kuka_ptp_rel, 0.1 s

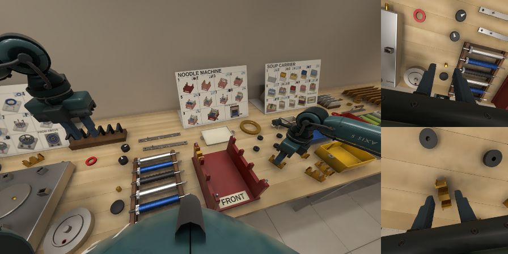R joints 74 72 -86 104 -97 81 -5, 418 -373 40, -1 0 -100, 61 -79 -1, 38. L joints 134 67 -121 117 -72 92 -119, 379 309 226, 0 1 -100, 26 -96 -1, 32. Torso joints 437. Base. Head 0 42. Camera 113 0 491, 74 0 -67, 0 -100 0

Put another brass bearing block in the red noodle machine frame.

R: PTP_REL {A1 -0.62, A2 0.00, A3 -0.26, A4 -0.20, A5 -0.37, A6 -0.81, A7 -0.10}
L: PTP_REL {A1 0.03, A2 0.01, A3 0.01, A4 0.05, A5 0.01, A6 0.02, A7 0.04}
